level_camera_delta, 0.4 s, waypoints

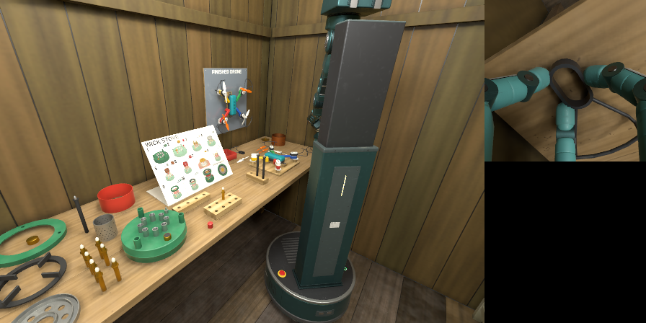R 560 557 1472, 0 100 0, -98 0 18, 34, tips 0 -24 152, 24 14 152, -21 12 151. Base. Camera 1352, 0 40 92, 100 -1 0

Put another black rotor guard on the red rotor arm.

R463449500500486500485t500506498i491495497m507496497
